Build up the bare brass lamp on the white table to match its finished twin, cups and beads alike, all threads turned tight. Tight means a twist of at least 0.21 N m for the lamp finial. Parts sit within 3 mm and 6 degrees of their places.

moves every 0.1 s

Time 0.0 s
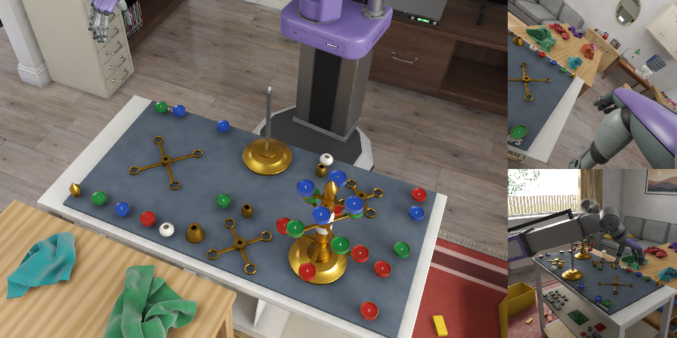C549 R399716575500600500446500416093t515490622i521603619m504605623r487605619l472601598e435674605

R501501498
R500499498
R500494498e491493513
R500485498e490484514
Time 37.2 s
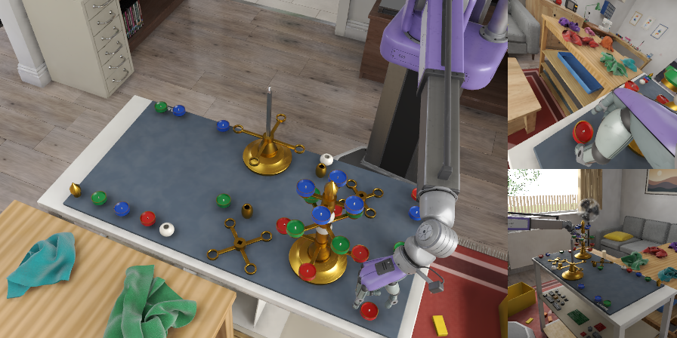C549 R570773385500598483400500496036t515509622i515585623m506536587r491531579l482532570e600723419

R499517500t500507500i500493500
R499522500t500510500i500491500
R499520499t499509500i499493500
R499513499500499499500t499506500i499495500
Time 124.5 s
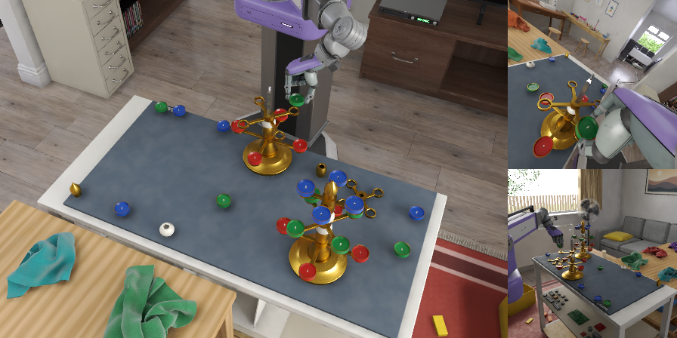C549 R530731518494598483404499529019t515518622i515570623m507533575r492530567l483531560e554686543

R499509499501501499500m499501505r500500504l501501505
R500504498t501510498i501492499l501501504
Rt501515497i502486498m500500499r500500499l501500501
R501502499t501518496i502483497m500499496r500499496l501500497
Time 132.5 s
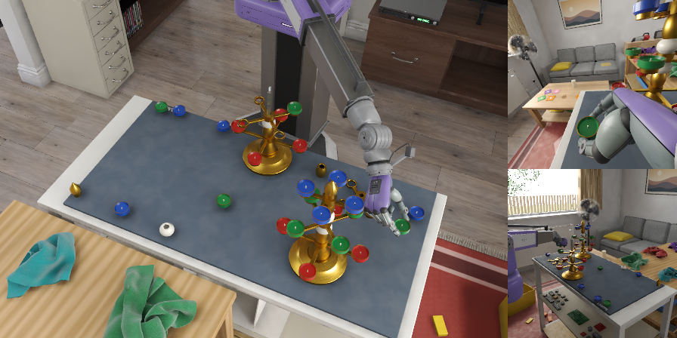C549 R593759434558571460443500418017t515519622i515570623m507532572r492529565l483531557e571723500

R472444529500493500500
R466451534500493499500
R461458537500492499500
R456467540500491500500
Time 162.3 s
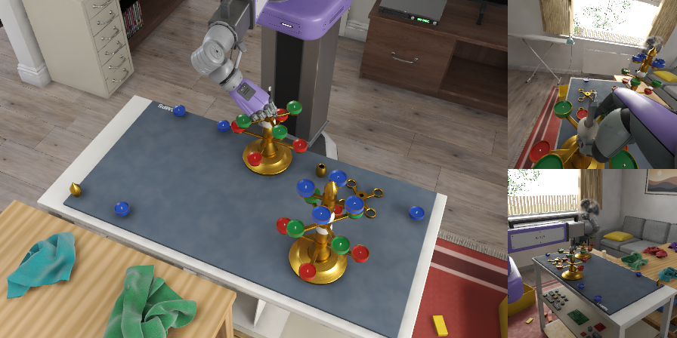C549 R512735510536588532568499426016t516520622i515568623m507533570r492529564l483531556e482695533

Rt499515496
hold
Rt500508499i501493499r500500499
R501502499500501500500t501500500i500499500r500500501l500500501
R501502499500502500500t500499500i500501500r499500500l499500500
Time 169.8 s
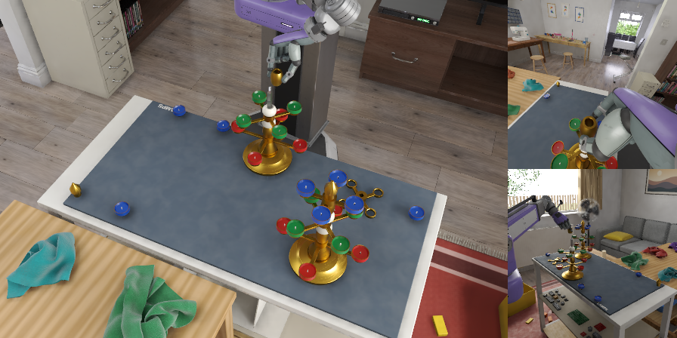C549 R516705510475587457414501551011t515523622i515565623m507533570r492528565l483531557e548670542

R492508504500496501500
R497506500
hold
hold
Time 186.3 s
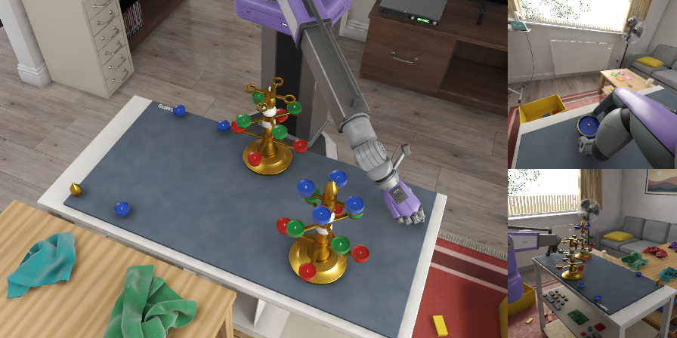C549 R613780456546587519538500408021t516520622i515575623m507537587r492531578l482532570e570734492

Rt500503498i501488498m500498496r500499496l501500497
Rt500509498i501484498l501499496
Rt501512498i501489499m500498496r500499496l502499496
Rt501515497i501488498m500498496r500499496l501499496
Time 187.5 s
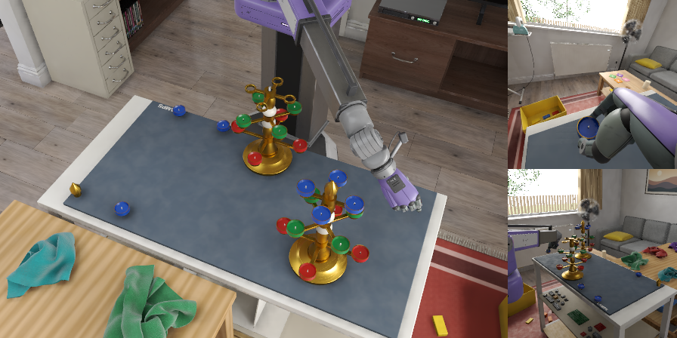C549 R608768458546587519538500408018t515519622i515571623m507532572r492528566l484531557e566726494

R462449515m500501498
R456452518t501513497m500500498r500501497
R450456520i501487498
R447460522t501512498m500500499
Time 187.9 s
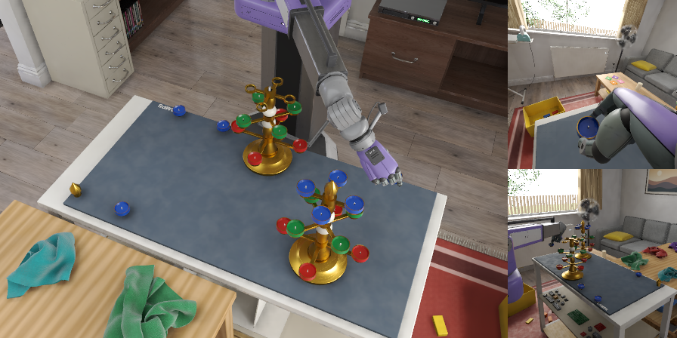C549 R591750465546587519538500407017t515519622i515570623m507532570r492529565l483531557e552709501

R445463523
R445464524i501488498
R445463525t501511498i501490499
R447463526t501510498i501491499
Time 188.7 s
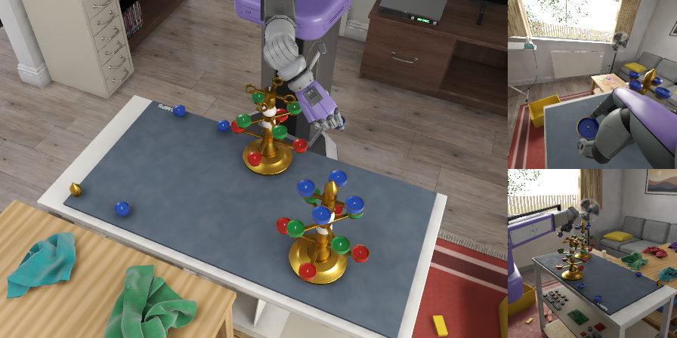C549 R552719486546587519538500407019t515517622i515570623m507533573r492530566l483531558e519683521

R453463535t501505499m500501506r500500504l501501506
R451473536i500495499m500501506r500500504l501501505
R450486535t501511498i501492499
R454498531t501517497i501488499m500500499r500500498l500500501
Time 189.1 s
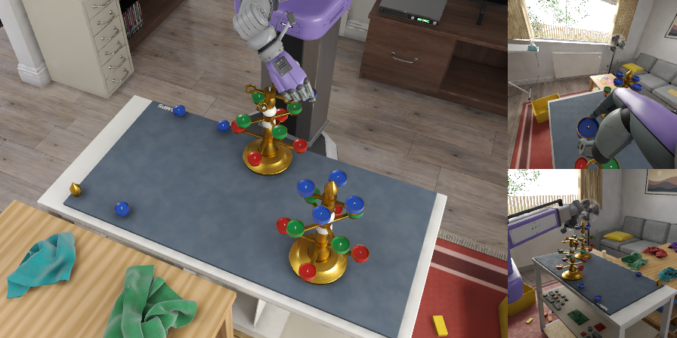C549 R533710499546587519538500407019t515518622i515570623m507534579r492530571l483531563e504674534

R463507524t502520496i502484498m500499496r500499496l501500498
R476509515t501518496i502482497l501500496
R487508507t501513497i502486498m500499496r500499496
Rt501510498i501491499m500499496r500500496l500500497
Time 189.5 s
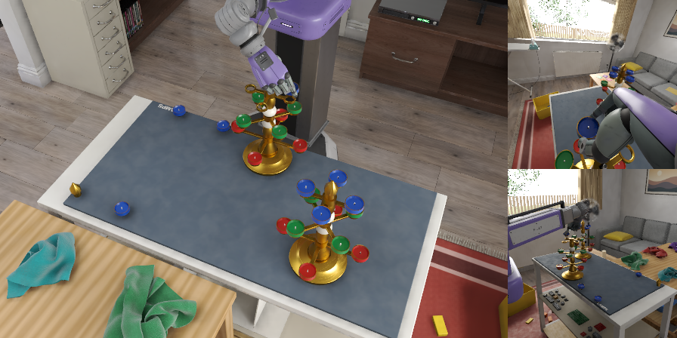C549 R525711505546587519538500407017t515519622i515570623m507533575r492529568l483531559e495675541

Rt501507499i501493499m500500497l500500499
Rt501506499i501494499m499500500l501500502
Rt501505499i501495499m500501503r499501501l501500504
Rt500505499i500496499m500501506r499501503l500500505
R500502499t500505499m500501506r499501504l500500506
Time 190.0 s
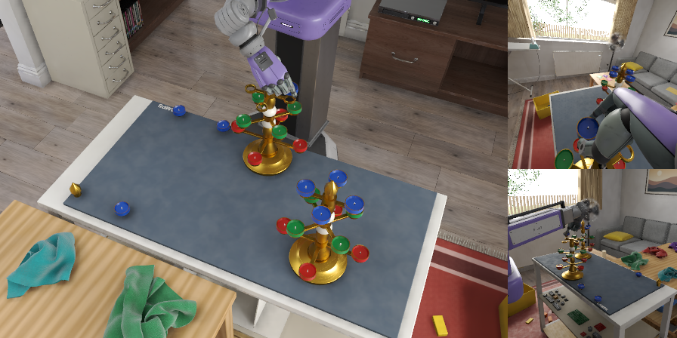C549 R525712505546587519538500408019t515517622i515570623m507533577r492530569l483531561e495675541

Rm500501505r500500503
Rt500511498i501492499
Rt501517497i502487499m500500498r500500497l501501500
R500502498t502520496i503484498m500499496r500499496l501500497
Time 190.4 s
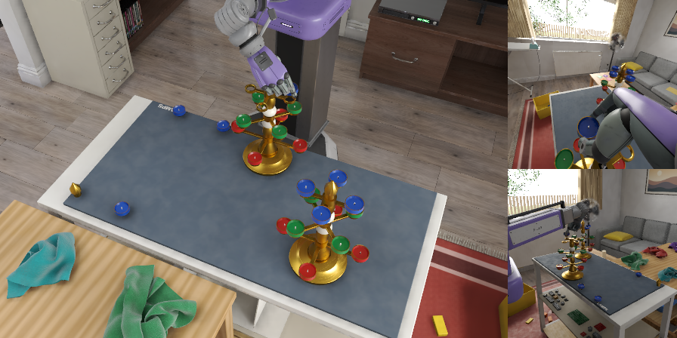C549 R524712505546587519538500408018t515519622i515571623m507534579r492530571l483531563e495675541

R501505497501500500500t502518496i503482497m500499496r500499496l501500496
R501508495502500500500t501513497i501487498m500499496r500499496l501500496
R501511496t501510498i500490499m500499496r500499496
R501511497t501507499i500493499m500499496r500500497
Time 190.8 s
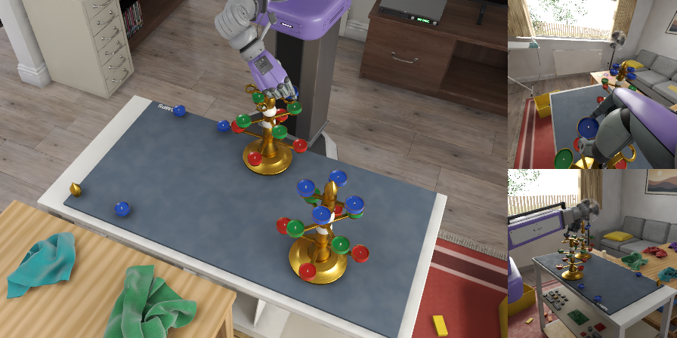C549 R525714505546586521538502408018t515518622i515569623m507533574r492528567l483531559e495677540

R501511499t501506499i500494499m500500499r500501498l501500501
R501511499t501505499i501495499m500501503r500501501l500500503
R501508499t501505499i501496499m499501505r499501503l500500505
Rt500504500m499501506r499501504l500501506
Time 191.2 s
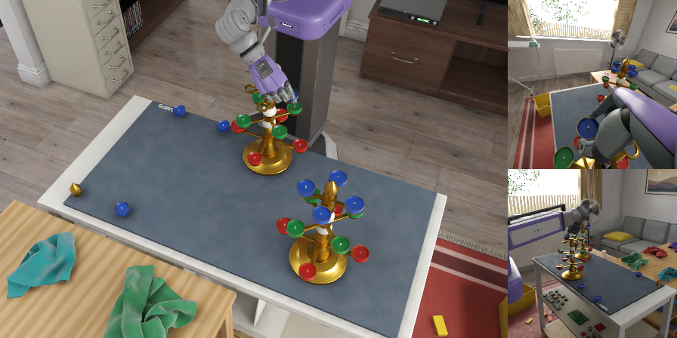C549 R525717505546586521538502408019t515517622i515569623m507533576r492530569l483531561e495679540

Rm500501505r499501504l500501505
Rt500506499
Rt501507499
Rt500503500i500498500r500500499l501500500
R500502499500501500500t500499500i500499500m500500499l500500499
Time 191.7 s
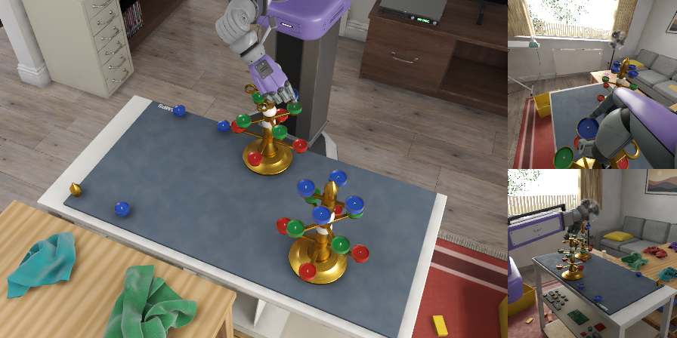C549 R525717505546586521538502408020t515516623i515569623m507534580r491530573l482531564e496679540

Ri500501500
Rt500499500
Rt500499500i500501500
Rt500498500i500502500
R497498497500501501500t500495500i500505500
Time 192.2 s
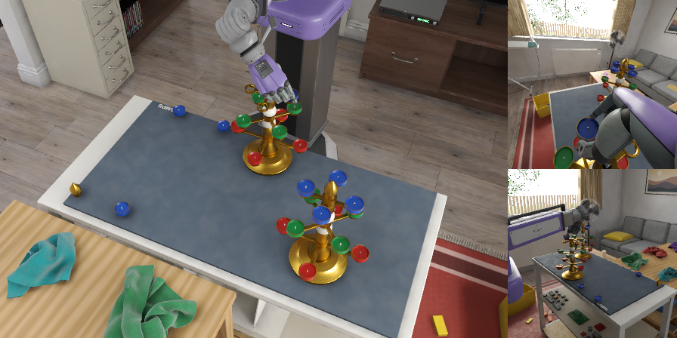C549 R525717505546586520537502407023t515515623i515571623m507534579r491530572l482531564e496679540

R490490494t500494500i500511500m499501503r500500502l500500504
R479482487500503501500t500492499i500513499m499501505r500500504
R466479479499506502500t500495499m500501505r500501504l501500504
R456485472499510504500t500499500m500501503r500501503l501501504
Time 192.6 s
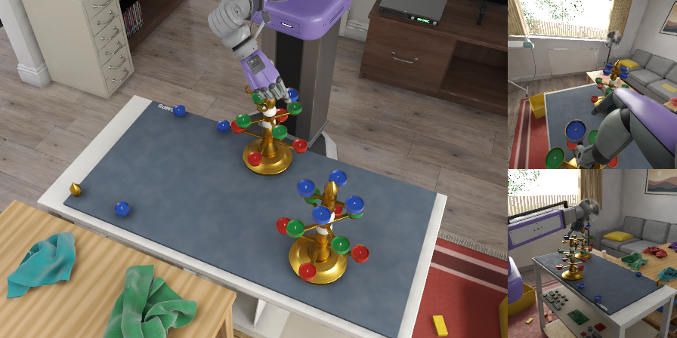C549 R518711501545587518534502406038t515507622i515584623m506535584r491531576l482531567e491674538

R449496467499513505500i500501500m500501503
R449513465499514506500t500503500r500500501l500501502
R453531467498513505500t500503500
R460546471498511505500l500501501
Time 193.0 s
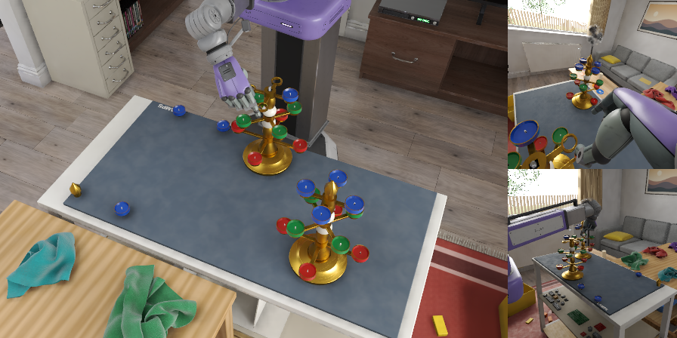C549 R502712490543590511520502402037t515508622i515585623m506536586r491531578l482532570e480674531

R465555474499511505500
R469557477500510505500
R471556479500511505500l500500501
R474550482499510505500
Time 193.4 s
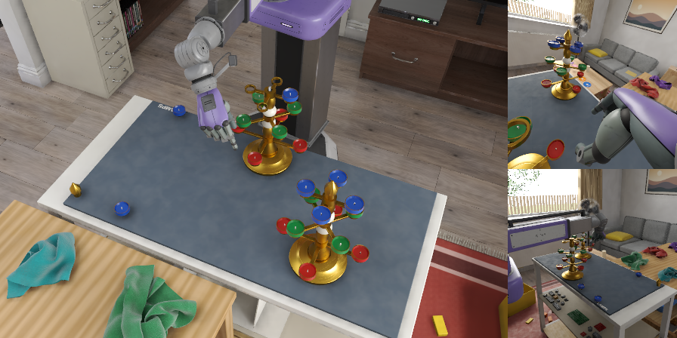C549 R488730481539592504507502400036t515510622i515585623m506536587r491531578l482532570e474689526

R479541485499508504500
R486528490500506503500
R493517494500504502500
R498509497
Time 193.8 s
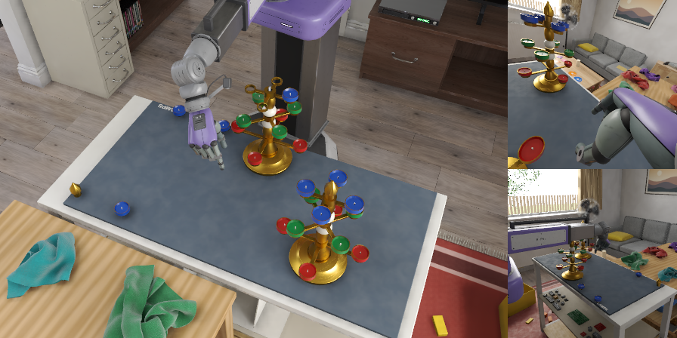C549 R481744475535594500496501400035t515510622i515585623m506536587r491531578l482532570e471698524

R500504498
R500503498500500501500
hold
hold
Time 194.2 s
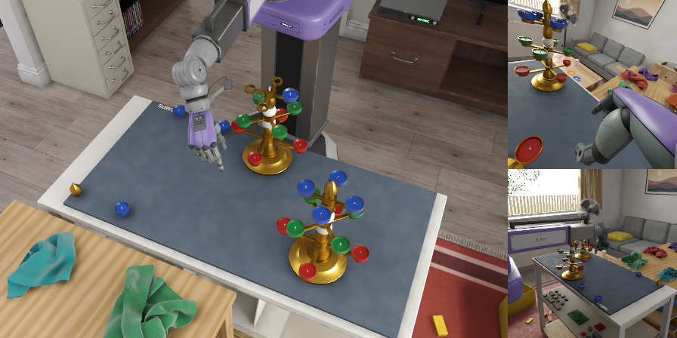C549 R480745475534594499496501400035t515510622i515585623m506536587r491531578l482532570e472699524

hold
B500499500
B501491500
B502476500
B504461500
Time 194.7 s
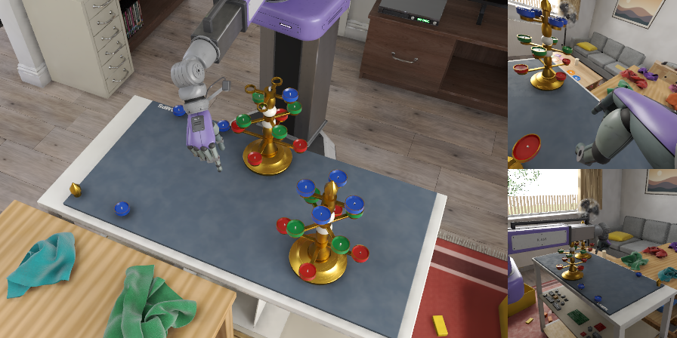C549 R479745475534594500496501400035t515510622i515585623m506536587r491531578l482532570e468699526

B504450500
B505447499
B504451499
B503463499
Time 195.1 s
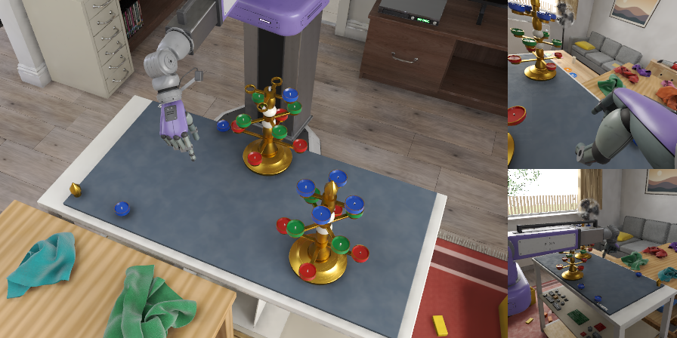C549 R459745486534594500496501400035t515510622i515585623m506536587r491531578l482532570e449698537

B501481499
hold
hold
hold
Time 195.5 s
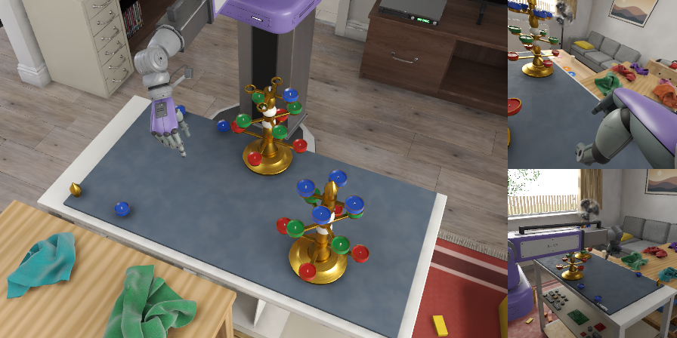C549 R455746488534594500496501400035t515510622i515585623m506536587r491531578l482532570e445698539

hold
hold
hold
hold
R491493495500504498500
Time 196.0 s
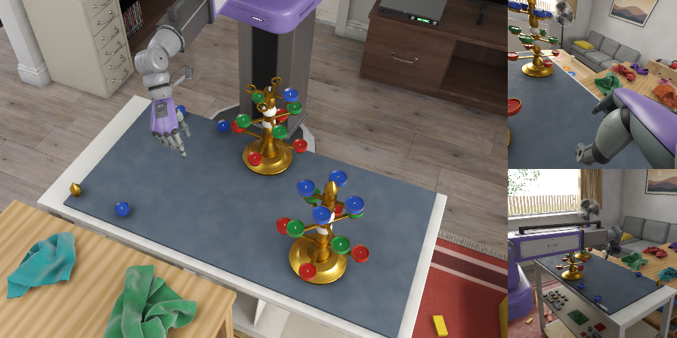C549 R455746488534594500496501400035t515510622i515585623m506536587r491531578l482532570e445698539

R482489488499509496500
R468491477498515494500
R460499470498517494500
R453515467498517494500
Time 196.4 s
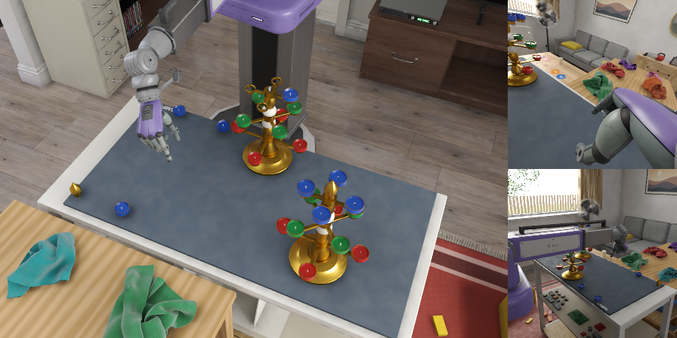C549 R448743482539592494483501401035t515510622i515585623m506536587r491531578l482532570e438697535

R450529469498514495500
R448539474498512496500
R447542478498511496500
R449544479498511497500
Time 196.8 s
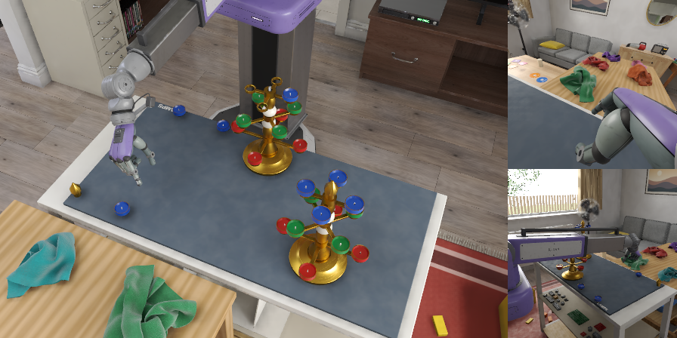C549 R429754469543589485466501406035t515510622i515585623m506536587r491531578l482532570e423709526

R453542480498510497500
R463537482498507499500
R471529486498505499500
R482519490499503500500
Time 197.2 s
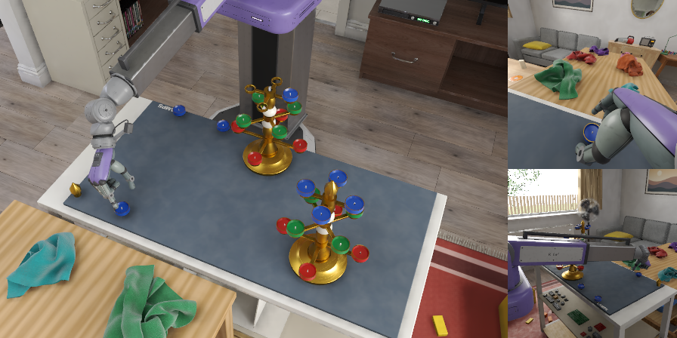C549 R412770461545587478456500410035t515510622i515585623m506536587r491531578l482532570e412723519

R491510495
R497503498
hold
hold
hold
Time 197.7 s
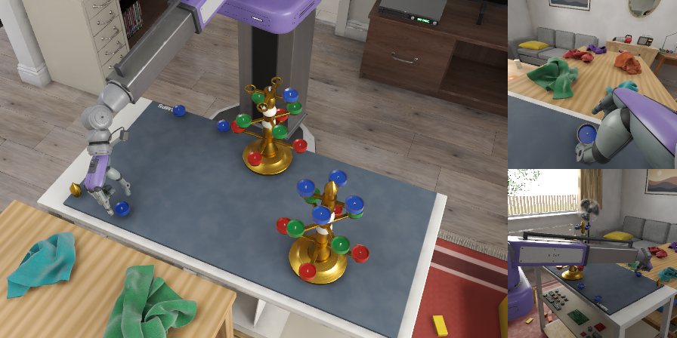C549 R410773459545587477454500411035t515510622i515585623m506536587r491531578l482532570e410726518

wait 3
R499497503
R499496504
hold
hold
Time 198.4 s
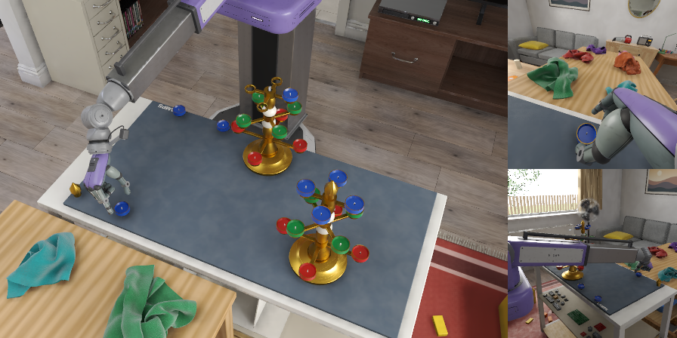C549 R410772460544587477454500411035t515510622i515585623m506536587r491531578l482532570e410725518

hold
R500506501i500498500
R500514502t500504500i500495500
R500519502t500507500i500492500
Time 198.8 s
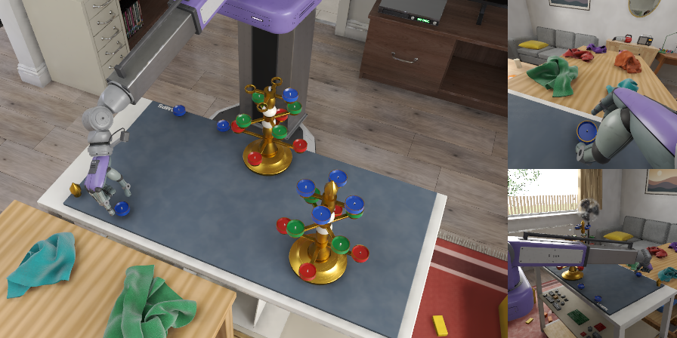C549 R410775460544587477454500411032t515512622i515581623m506536587r491531578l482532570e410727518

R500518502t500510500i500490500
R500512501t500508500i500494500
Rt500506500i500495500
Rt500505500i500501500
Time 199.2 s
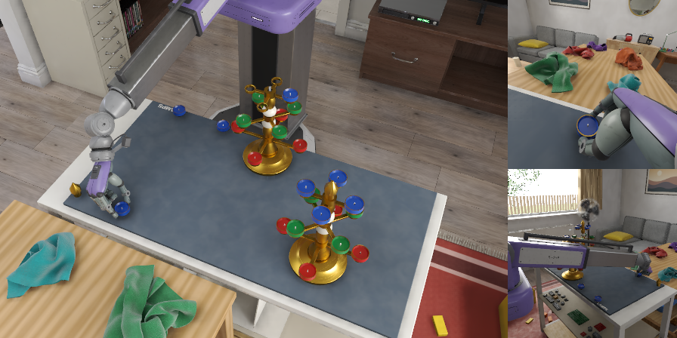C549 R410780460544587477454500411020t515520622i515575623m506536587r491531578l482532570e410732518

Rt500497499i500495500m500500499r500500499l501500500
Rt501503498i501489499m500499496r500499496l501499497
Rt501508497i502484498m500498496l502499496
Rt501511497i501488498m500498496r500499496
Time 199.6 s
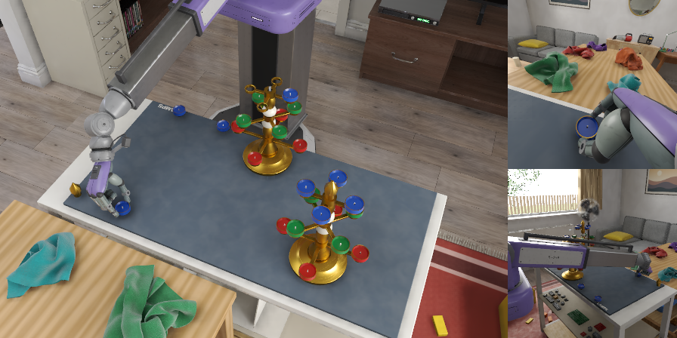C549 R410780460544587477454500411019t515519622i516570623m506535583r492531575l483531567e410732518

Rt501517496i501485497m500498496r500499496l502500496
Rm500498496r500499496l501499496
Rt501516497m500499496r500499496l501499496
Rm500499496r500499496l501499496
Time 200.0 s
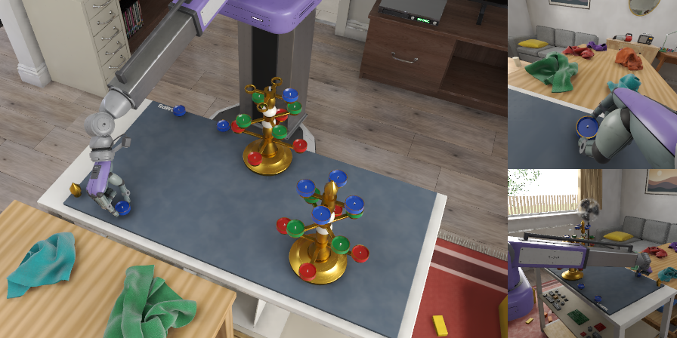C549 R410780460544587477454500411017t515519621i515570623m506533579r492530572l483530563e410732518

R501493502500499500500m500499496r500499496l501500497
R504482503500497500500m500499496r500499496l501500497
R510467506500494500500m500499496r500499496
R518453510500491500500
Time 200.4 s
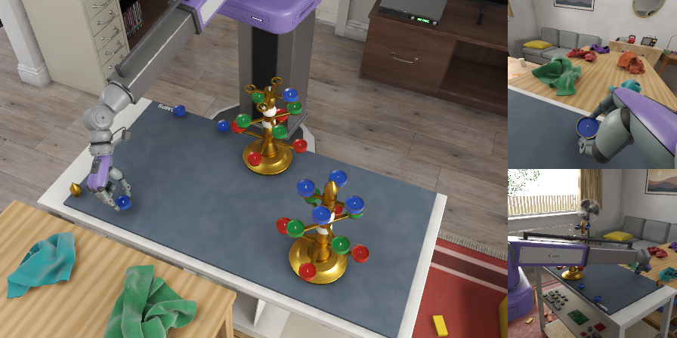C549 R411774460545587479457500410017t515519622i515570623m507532574r492528568l484530559e410727519

R527445516500489500500m500500497r500500496l500501499
R534443521499488499500
R541445525499488499500
R545449527500489499500m500501498r500501497
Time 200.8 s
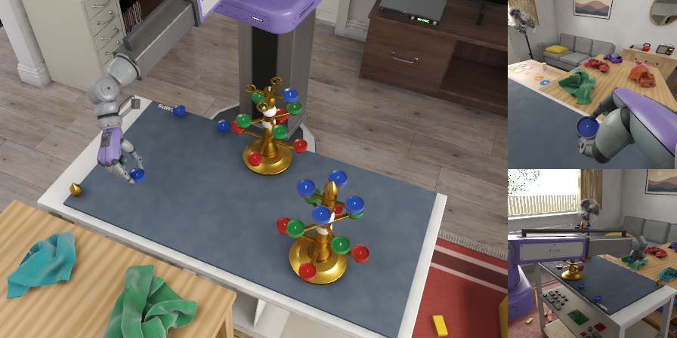C549 R425752469548587486472500404017t515519622i515570623m507532571r492528565l483531557e416710524

R548452530500490500500
R549455531500491499500
R551456533500490499500
R551457534500489499500
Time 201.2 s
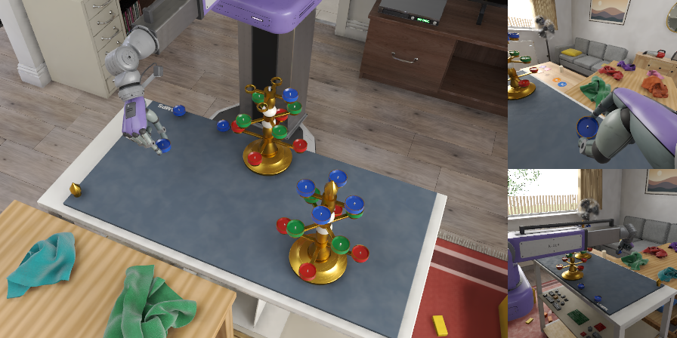C549 R443736480549587492484500401017t515519622i515570623m507533570r492529564l483531557e429695534

R551458535500487499500
R551459536500486499500
R551459537500485499500
R550461538500484499500
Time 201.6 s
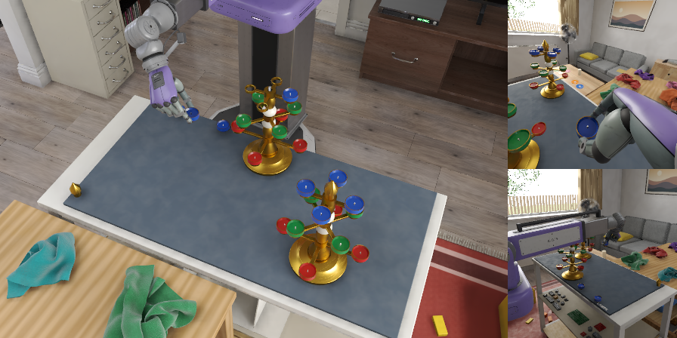C549 R462721494550587500501499400017t515519622i515570623m507533570r492529564l483531557e442683544

R551463538501482499500
R553467539501481499500
R555474537500482499500
R557483534500482499500
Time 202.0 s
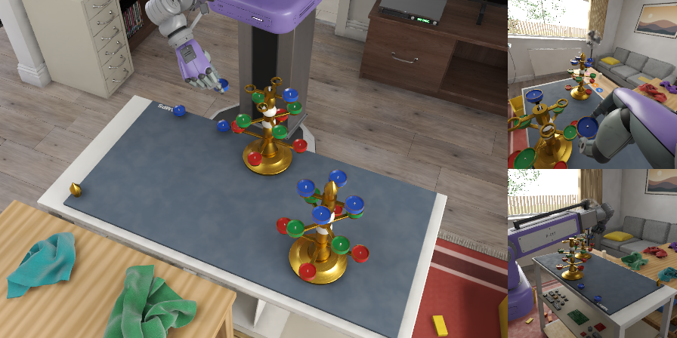C549 R481710509548587511524500403017t515519622i515570623m507533570r492529564l483531557e454673552

R554494528500484499500
R545503520501488499500
R532507512501492499500
R518506506
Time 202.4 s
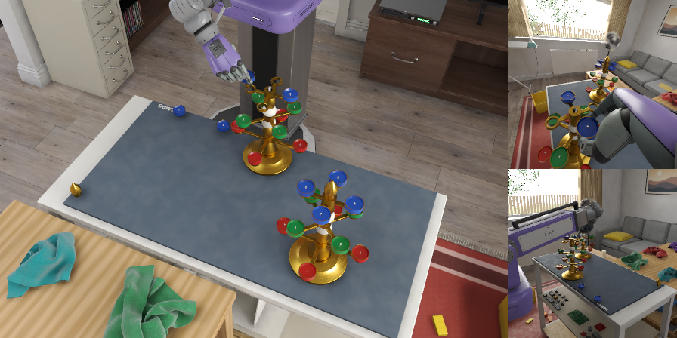C549 R497711516546587519537500407017t515519622i515570623m507533570r492529564l483531557e466673555

R508503503500498500500
hold
hold
hold
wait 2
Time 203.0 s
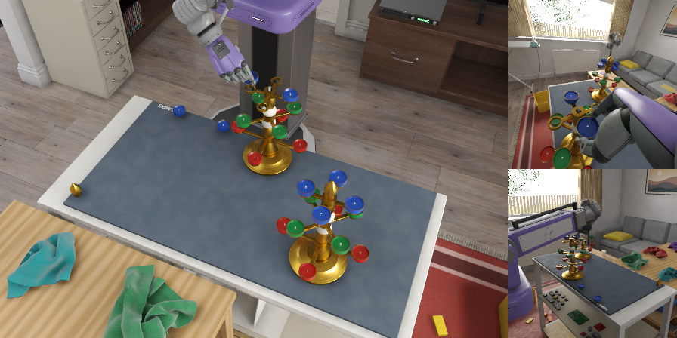C549 R498711516546587520538501408017t515519622i515570623m507533570r492529564l483531557e467674555

R499502499501500499500
R498505497502500499500
R498508497502500499500
R499509499
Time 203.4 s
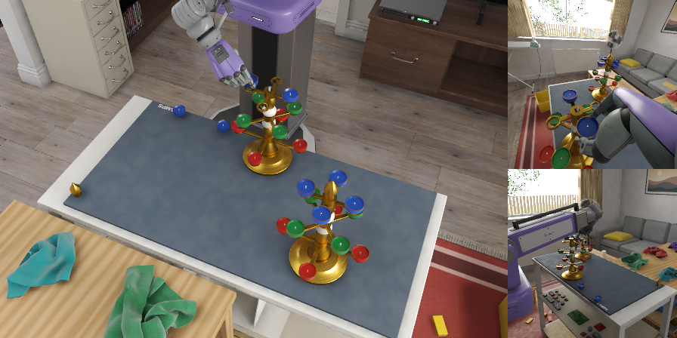C549 R498714515547586521538502408017t515519622i515570623m507533570r492529564l483531557e467675553

R499509501
R499508501
R499505500
hold
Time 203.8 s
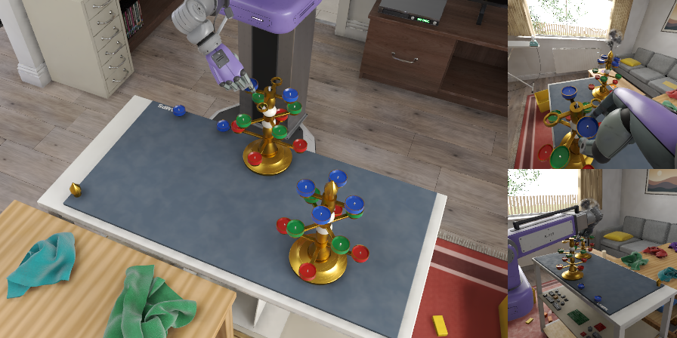C549 R498717515547586521538502408017t515519622i515570623m507533570r492529564l483531557e467678553

hold
R499499502
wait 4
R499499502
hold
